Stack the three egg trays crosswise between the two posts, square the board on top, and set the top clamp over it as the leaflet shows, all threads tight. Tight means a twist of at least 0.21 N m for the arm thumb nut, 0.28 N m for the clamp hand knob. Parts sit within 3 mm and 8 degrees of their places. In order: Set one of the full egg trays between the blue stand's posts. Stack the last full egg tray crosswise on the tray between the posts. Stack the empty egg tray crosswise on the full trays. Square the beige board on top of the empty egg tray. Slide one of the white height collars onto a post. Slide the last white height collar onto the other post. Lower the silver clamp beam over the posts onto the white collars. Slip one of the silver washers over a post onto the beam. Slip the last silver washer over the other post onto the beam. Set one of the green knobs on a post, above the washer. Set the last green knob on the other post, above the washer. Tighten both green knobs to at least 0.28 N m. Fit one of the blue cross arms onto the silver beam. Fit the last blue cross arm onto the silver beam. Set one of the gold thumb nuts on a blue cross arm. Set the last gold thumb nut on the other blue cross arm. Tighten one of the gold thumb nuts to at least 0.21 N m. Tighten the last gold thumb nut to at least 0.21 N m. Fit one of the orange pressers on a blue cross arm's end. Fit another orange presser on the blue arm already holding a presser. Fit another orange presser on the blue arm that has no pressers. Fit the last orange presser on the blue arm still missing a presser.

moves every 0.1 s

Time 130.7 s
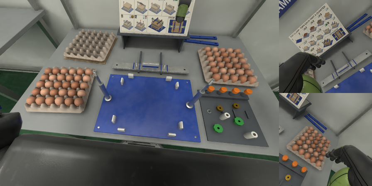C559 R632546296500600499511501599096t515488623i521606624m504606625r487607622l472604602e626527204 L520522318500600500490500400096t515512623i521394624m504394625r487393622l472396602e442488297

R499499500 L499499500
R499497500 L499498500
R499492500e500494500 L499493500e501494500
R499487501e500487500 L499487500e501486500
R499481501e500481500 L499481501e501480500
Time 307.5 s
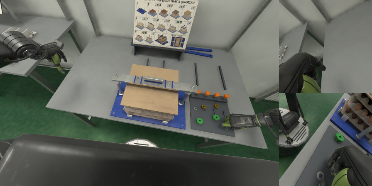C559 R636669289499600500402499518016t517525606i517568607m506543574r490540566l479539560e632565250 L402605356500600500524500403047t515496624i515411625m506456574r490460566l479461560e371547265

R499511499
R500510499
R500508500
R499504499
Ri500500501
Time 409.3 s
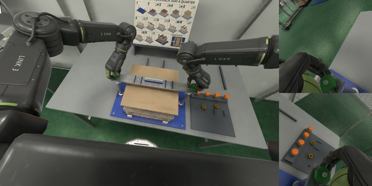C559 R573617330500600500593500463031t515524624i524570625m506570625r490540558l479540553e603539296 L468616351501600500572500569031t516477624i524432625m506430625r491460558l479460552e435544322

R500498499500556500500t503510498m500496499 L499499497501556501500t499486497i499505499m500506498r499499499e502483499
R500498499500557500500t503513497m500495498r499501499l500501499 L499499497501557501500t499487497r499499499
R500498499500557500500t503517496i499491498m499494498l500501499 L499499498500557500500m500505498l500499499
R500498499500556501500t503519495m499493497r499502499 L499499498500556500500t498485497r500499499
R500498498500557501500t503521494i499490497m500492497 L499499498500557500500t499481495i499507498m500507497r500499499
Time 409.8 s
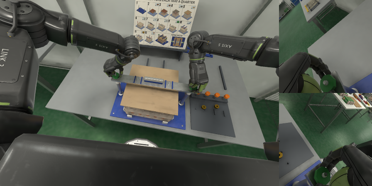C559 R572618330500600500514500401031t515523624i524569626m506569625r490542556l478541551e603545297 L468617350500600500596500471031t516478624i524432625m506430625r490458556l478458551e430536320

R500498498500557501500 L498499497500556500500t499478494i499508498m500508497r500498499e472482489
R500498498500557501500 L498498497501556499500m500509497
R500498498500557500500t504523494i498490498 L498498497501557499500t499476493i499509497e455498482
R500498498500557500500t505524493i498489497m500491497 L498498497500557499500i499509498e446510477
R499498498500557501500t506525493 L498498498500557499500e446513472
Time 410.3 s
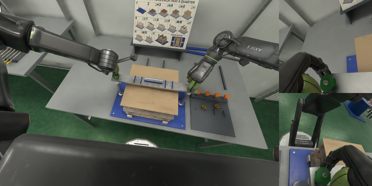C559 R573618330501600499421500439030t513523624i523569625m506569625r490543556l478541551e615548285 L468617350499600499522499403031t517477624i524432625m506430625r490457556l478458551e410532312

R499498498500557501500t506524493 L498498498501557499500m500510497
R499498498500555501500m500492497 L498498498501555499500i498510497
R499498498501547501500t507523494i499490498 L498498498501548499500t496477493
R499497498501539501500 L499498498500540498500t493477493m500509497e494483490
R499497498500535501500 L501498497499536498500t493477493i499513497
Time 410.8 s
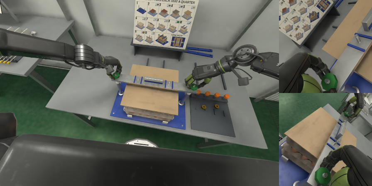C559 R573618330500600499402501521030t513523624i524569626m506569625r490543556l478541551e629547266 L468617351499600499440499420030t520475624i523429625m506432625r490457556l478458551e395530301

R499498498500523501500t508521495i498491498m499492498 L502498497500524498500t493478493i499515496
R499497498501510501500t508519496i498492498m499493498
Rt509517496 L502498496501503499500t491478493
Rt509516496i499492498m500494498
Rt510515497i499493498 Lt489478493
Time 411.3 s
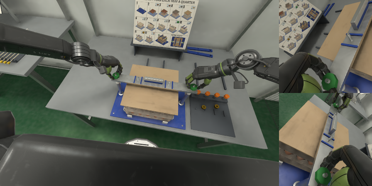C559 R573618330500600499406500535031t512523624i524569625m506570625r490543556l478541551e630547262 L467617351499600501430500429029t520475624i523429625m506433625r490457556l478458551e397526301

Rt508513497i499494498m500495498 Lt491481494i500513497m501506498
R498498498501500500500t503505499i499498499m500498499 L502498496500501499500t496492498i500505499m500502499
R498498497500499500500t500499500i500501500m500501500 L502498496500500499500t500501500i500499500m500499500
R498498497500498500500t500497500i500503500m500503500 L502498496500499499500t500503500i500497500m500497500e498506500
R499498497500497501500t501496500i500505500m500505500 L502498496500498499500t500504500i500495500m500495500e497510500
R499498498501485501500t503494500i500507500m500507500r500500503l500499503 L503499495499486500500t498506500i500494500m501492500r500502504l500501503e489525498
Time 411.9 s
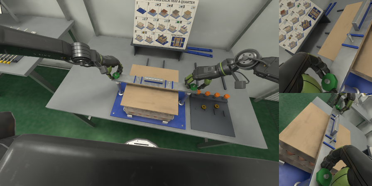C559 R573617329500600499404500529039t512519624i524573625m506574625r490543556l478541551e630547263 L468617351499600500434500425037t520479624i523424625m505428625r490457556l478458551e395528301

R500499500501469500500t503496500r500499504 L502499497499470500500t496505500i500497500m501492500r500501503e489540500
R500499501500459500500t503498500m500502500r500498507l501498506 L499500500500459500500i501500500m501493500r500502507l501502506e498536506
R500499501500454500500 L498499501501453500500t497501500m501498500r500500504l500501503
R500499501500452500500t501501500r500501504l500500503e475500539 L500498500501451500500m500501500r500500504
R501499500500451500500r500500502l500500502 L501498499501451500500t498500500r500500502l500500502
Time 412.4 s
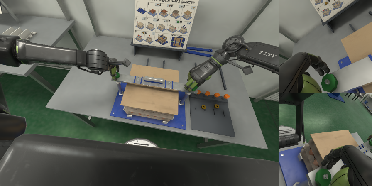C559 R573618330500600500413500451046t515516624i524577625m506577625r490541564l478540557e622548278 L468617351500600500509500400045t516483624i524423626m506422625r490458563l478460556e398542306

R501498500500460500500r500500502 L501499498501460500500t499500500r500500502
R500499499500479500500r500499502 L500499498501479501500
Rl501500501 L500499498500494501500r500501501l500500502
Lr500501501
hold
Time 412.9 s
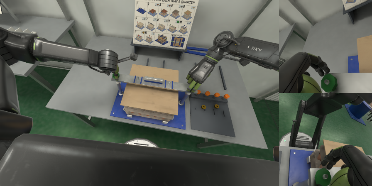C559 R573617330499600500430499428045t515517624i524577625m506577625r490541566l479539559e616548286 L468616350499600500536501407045t515483624i524423626m506423625r490459565l478460559e406544312

R500499500500495500500t500510500i500490500m501490500 L500499499500506500500t500490500i500511500m500510500r500500501l501501501
R501500500500483500500t501509499i500496499m500496499 L500500499500518500500t500489500m500511500r500500501
R500500500501480500500t500502500i500497500m500497500 L500500499500522500500t500498500i500502500m500502500
R499499500i500496500m500499500 L500500498500514499500t501486497i499506498m500504498r500500499l500500498
Ri500497500m500501500 L500500498500507499500t502469489i498514495m500511495r500500497
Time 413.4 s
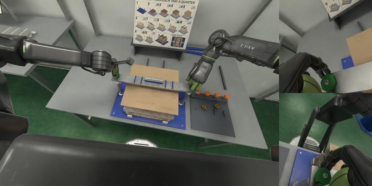C559 R574618330499600500446500416035t516521624i524570625m506572625r490541566l479539559e613549289 L468617350500600500512500401032t516476624i524429625m506429625r490460565l479461559e401543308

R501499498500502499500t499499500i500496500m500501500 L501499498500503500500t503459482i497522493m500518493l501500497
R501499498500510499500t500511498i499495499m500495499 L501499499500509500500t503461483r500500497l501499497
R501499498500525500500t502523495i499490498m500489497r500500497l500500498 L500499500500525500500t503460482i497525492m499520492r500500497
R500499498500536501500t502520495i499491498 L499498500500537500500t502460482r500500497l501500498
R500499497500541501500t504523494i498489497m499489497r500500497l501500497 L500499500500542500500t498460482m500518493r500500497l500500498e480492481
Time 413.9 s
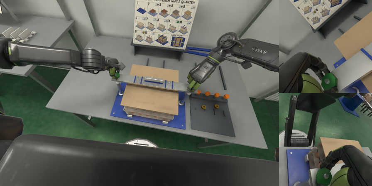C559 R574618330500600500418500443030t511524624i524567625m507571625r490541563l479539557e618549283 L468617351499600500472499404028t524473624i523429625m504433624r490460561l479460555e394543303

R499499497500539500500t507527491i498488496m499487495r500500497e521497473 L500499500500540499500t494460482m502516494l500500498
R499499498500534500500t510531489i498487495m499484494l501501498 L499499500500535499500t490462483m502515494r500499497l500500498
R498499498501530500500t513535487i498486495m499482493r500500497l500500498 L500499500500531499500t485466485i499523493m502512495l500499498e502482499
R499498498501523500500t515539484i497484495m498479492l500500498 L500498500501523499500t482469487i500521494m501510496r500499498
R499498499500512501500t517541482i496484494m498478491r500501497l500500498 L500498500501512500500t479471488i500520494m502508497r499499498
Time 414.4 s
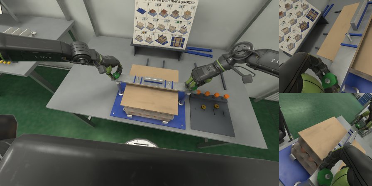C559 R573618329500600500400500492028t505525623i525565624m507572625r490540560l479540554e626548270 L467617351500600500428500431025t530472623i523430625m504435624r490459557l479459552e391536299

Rt519539483i497485495m498478491l500501498 Lt477473489i499518495m502507497l500499499
Rt520536485i497487495m499480492r500501497l500501498 Lt478475491i499517496m502506498r499499499
Rt520533487i497489496m499483493r500501498 Lt478477491i499516496m502506498r500498499l500499499
R499498501t511517496i498494498m499491497r500500499 L500498499t492488497i500508498m501503499r500499500
R499498502500500500500t499500500i500499500m499500500r500500501l500499501 L502498497501501500500t500499500i500499500m500501500r500501500l500501501
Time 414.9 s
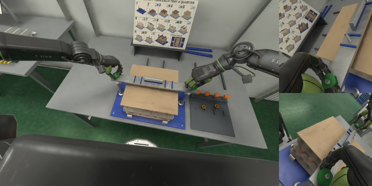C559 R573618329499600500400499492030t507524623i524566625m507572625r490542557l478541552e626548270 L467617352499600500428500431026t530473623i524430625m505434624r490457556l478458551e391535300

R499498503501499500500t499498500i500501500m499502500 L503498496501500500500t500502500i500497500m499498500l500501501
R499498503501499499500t499496500i500503500m500504500 L502499496500499500500t500503500i500495500m500496500
R500498502501492500500t502491500i500509500m500508500r500500502l501500502 L501500496499492500500t496510500i500491500m500491500r500501502l501500502
R501499500500480500500t506491500i499510500m500506500r500500503l501500503 L501500497499478500500t491509501i500495500m501490500l501502503e495521499
R500499499500471500500t507496501i498509500m500501500r500500504l501499503 L500499498500468500500t489506501i500498500m502490501r500501506l501501505e497532501
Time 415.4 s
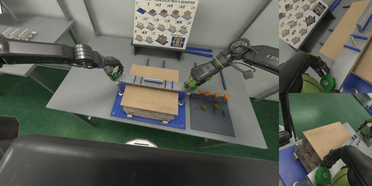C559 R573618330499600500404499472048t510515623i525576625m507580625r490541560l479540555e624548274 L469617350499600500445499417045t524483624i524422625m505423625r490459558l478460554e391539299

R500499499500465500500t506500501i499503500m500497500r500500504l501498503 L498499499500460500500t491502501i500501500m502498501r500501504
R500499499500459499500m500497500l500499503e477498531 L499498500500453500500t494500500l500500503
R500499499500467499500t502502500r500500502 L500499500501450500500m500503500r500500502
R500499500500485500500r500500502 L501499500501449501500t498500500r500500502l500500502
Rt501501500l500501501 L501499498500462501500r500500502
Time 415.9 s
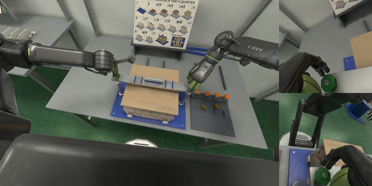C559 R573618330499600500430499429045t514517624i524578625m507577625r490541564l479538558e616548285 L469617350500600501528500404045t516484625i524423625m506423625r490460564l478461558e401548309

R501499498 L501499498500483501500t499500500r500500502
Rr500499501l500500501 Lr500500502l501500501
hold
Rr500499501 L499499499
hold
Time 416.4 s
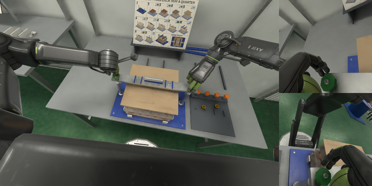C559 R573617330499600500429500429045t515517624i524578625m507577625r490540566l478539559e616548286 L468617350500600500536500407045t515483625i524423625m506423625r490460566l479461559e405548311

R500499499500503500500t500507500i500494500m500493500 L500499499500496500500t500493500i500507500m500507500
R500500499500516500500t500511500i500489500m500489500 L500500499500481500500t500495499i500503499m500502499
R499500499500525500500i500489500m500493500 L500500499500471500500t501480496i499510499m500509498r500499498l500500498
R500500499500518500500t501509498i499498499m499497498r500500499l501501499 L500500499500481500500t500496500i500505500m500505500r500499500l500501500
R500499499500508500500t504526492i498493498m499489495r500500497l501501498 L500499499t500503501i500499501m500500501r500500501
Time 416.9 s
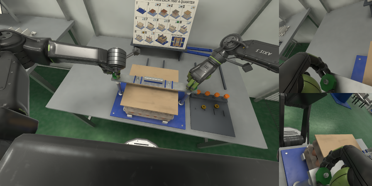C559 R573618330499600500413499450032t514524624i524570625m506572625r490540566l479539559e619549281 L468617351500600501561501421033t514477624i524428626m506428625r490459565l479461559e411550315

Rt506537485i498486496m499482492l501501497 L499499499500501500500t503487497i499507498m500507498r500501500l501500500
R498499499500506500500t506538483i498483495m499479491r500500497 L499500498500506500500t504468489i498515496m499514494r500500497l501499498
R498498498501520500500r500500497l500500498 L498500498500520500500t505458481i497521493m499520491l501500497
R497498498501534500500t507540482i497480494m499475491r500500497l500500498 L497499498500534500500t504460482r500500497l500500497
R497498498501540500500m499475490r500500497l500500498 L496498499500540500500t502460482i498523493m500521492r500500497
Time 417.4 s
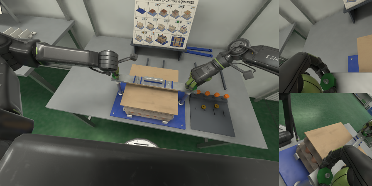C559 R573618329500600500402500483027t506526623i525565624m508572625r490540561l479540555e624548274 L467617350499600500530500405028t523473623i523428625m505431624r490460562l479461556e404549312

R496498500500542500500t515540482i497484495r500500497l500501498 L496498500500542499500l500500498
R496498501500543500500t519536485i497489496m497479492l500501498e513493471 L497498502500543499500t493462482m501518493r500500497l501499498e470491475
R497498502501539500500t524531489i497494498m496482494r500501497l500501498e510491476 L498498502501538499500t487463483m501515494l501499498
R498498503502524501500t526527492i498497499m496484495l500501498 L500498501501524499500t481466485m501511496r500499497l500499498
Rt526524494i498499500m497485496 L501497500t475470487i498519495m501507497l500500498
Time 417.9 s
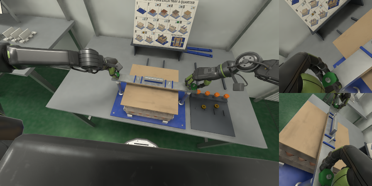C559 R572618329499600500407499538027t502525622i524563624m508572625r491541557l478541552e631546262 L467617352500600500474500404022t535470622i523429625m504437623r490460558l479460553e392546302

R499498504501504500500t525522495i498500500m497486496r499501499l500501499 Lt473474489i499516496m502505498l500499498
Rt523520495i498500500m497486496 Lt473478492i500514497m502503499r500499498
Rt521519496i498501500m497487496r499502499 Lt474481493i501512497m503502498l500499499
Lt475483494i500514497m503502499r499499499
Rt518522495i499500499m498484494 Lt479485495i500512497m502503498
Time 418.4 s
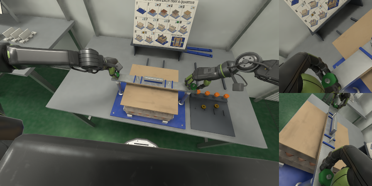C559 R572618329499600499408499538026t515526624i523563624m507571625r490543556l478542551e631546262 L467617352500600501474500403024t533471623i524429625m505434624r490458556l478459551e391546302

R500498504t509511499i499500500m498492498 Lt492493499i500506499m501502500r500499500
Rt489496500i501500500m501501500r500499500 Lt500499500i500499500m499500500r501500500
R502497504501502499500t489494500i501502501m500504501 L499497499t500502500i500497500m499498500
Rt489493499i501505500m501506500 Lt499504500i500495500m499496500
R501495503t494488499i500513501m500512500r500499502l500499502 L499494499t493514501i500488500m500488501r500501502l500501502
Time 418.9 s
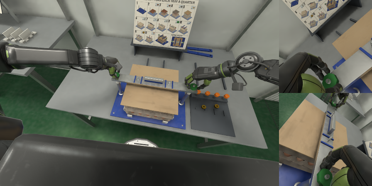C559 R572617329499600500409500540037t507520624i524568624m508576626r490542556l478542551e631545261 L467616351500600500472500404031t535475623i524425625m504431624r491458556l478459551e391546301

R500489500t501489499i500515500m499508499r500499503l500499503 L499489499t487517501i500491500m501487501r499501504l500501503
R499480498t506494501i499512501m498502500r500499507l501498505 L498480498t482515501i500497500m502491501l500501503
R500471497t507500501i499504501r500499506l501499503 L497470497t487504501i500502500r499501506l501501505
R500464498l500500502 L483469499500496500500t493498500
R500461499t503502500i500499500m500499500r500500502l500500502 L464475501500491501500t497496500r500500504l500501504
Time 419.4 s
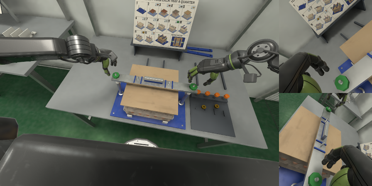C559 R572604329499600500409499541052t513513624i523580626m506580626r490540564l478540556e631542258 L462604351500600501476501403052t517488624i524420625m506420625r490460564l479461557e388541297

R499461499r500500502 L449481502500488500500r500500502l500500502
R499463499r500500502 L442484502500486500500r500500502l500500502
R499469499l500500501 L439485502500485500500e478502463
R500478499l500500501 L440484502500485500500e482503465
R500487499 L442485502500486501500e485504467
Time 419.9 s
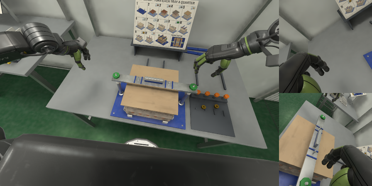C559 R573588330499600501409499540051t514514624i524580625m506580626r490540566l478540558e632538257 L431596353500600501502501400051t515486624i524420625m506420625r490460566l479461560e376542277

L442485502499486501500
L446486502499486500500
Rl501499501 L454487502500488500500
L465491501500491501500
L476493500500494501500
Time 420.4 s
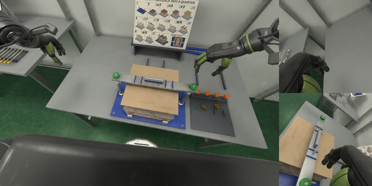C559 R573587330499600500409499540051t514514624i524580625m506580626r490540566l479539559e632538257 L406590354500600500523500403051t515486624i524420625m506420625r490460566l479461560e371545265

L488495499
L496497499501499501500
hold
L501499499500500500500
hold
hold
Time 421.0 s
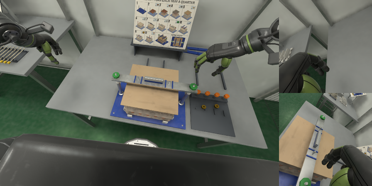C559 R573587330499600500409499540051t514514624i524580625m506580626r490540566l479539559e632538257 L404589354500600500525500403051t515486624i524420625m506420625r490460566l479461560e371545264

Rt501499500i500502500m500499499 L500499499
Rt500493501i498508501m499486493
Rt500484501i495518501m499471477
Rt500478499i494521499m500467459
Rt501481498i494516497m500478462
Ri498508498m501492473
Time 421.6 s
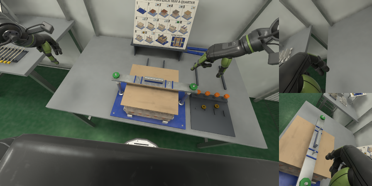C559 R573587330499600500409499540066t515492624i518602625m505545587r490540566l479539559e632538257 L404589354500600500525500403051t515486624i524420625m506420625r490460566l479461560e371545264

Ri497503499m501498492
Rm500500495
hold
Ri500501500m500501497 B501497502
B505491508
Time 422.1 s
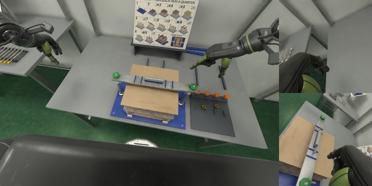C559 R573587330500600500409500540072t516488623i515605624m506543575r490540566l479539559e632538257 L404589354500600500525500403051t515486624i524420625m506420625r490460566l479461560e371545264

B510482517
B514473525
B518465532
B523458538
B527451544
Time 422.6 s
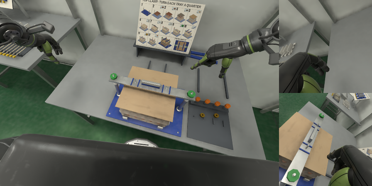C559 R573587330499600500409499540071t516488623i515604624m506544574r490540566l479539559e633538258 L405589354500600500525500403051t515486624i524420625m506420625r490460566l479461560e371545265

B530446550
B531444552
B533442555
B534441556
B533441554
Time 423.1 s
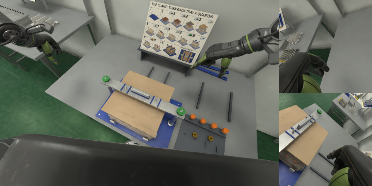C559 R573587330499600500409499540071t516488623i515604624m506544574r490540566l479539559e632538258 L404589354500600500525500403051t515486624i524420625m506420625r490460566l479461560e371545264

B531443552
B530446550
B527452545
R498498499 B523458539
B519465532
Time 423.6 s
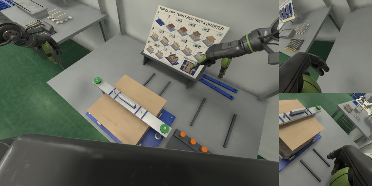C559 R572588330499600500409499540071t516488623i515604624m506544574r490540566l479539559e630538257 L404589354499600500525500403051t515486624i524420625m506420625r490460566l479461560e369545263

B515472525
B510481518
B505490510
hold
hold
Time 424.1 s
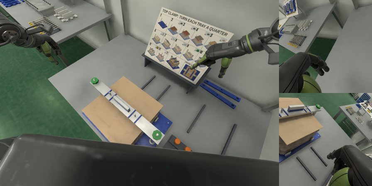C559 R572587329499600500409499540071t516488623i515604624m506544574r490540566l479539559e631538257 L403589353500600500525500403051t515486624i524420625m506420625r490460566l479461560e370546263

hold
hold
hold
hold
hold
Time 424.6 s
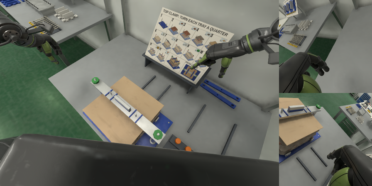C559 R573587330499600500409499540071t516488623i515604624m506544574r490540566l479539559e632538257 L404589354500600500525500403051t515486624i524420625m506420625r490460566l479461560e371545264

hold
hold
hold
R500501499 L500501499
R501507499e500508501 L501507499e500508501
